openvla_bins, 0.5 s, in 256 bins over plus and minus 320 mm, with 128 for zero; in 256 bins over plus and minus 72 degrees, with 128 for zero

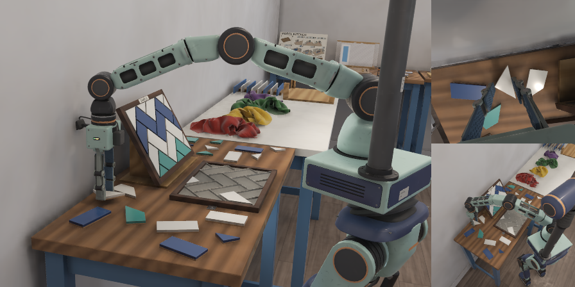R -299 121 1344, -4 96 28, 17 -26 95, 46. Base. Camera 554, 4 -96 -29

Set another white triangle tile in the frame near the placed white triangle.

171 118 137 126 170 140 74 128 128 128
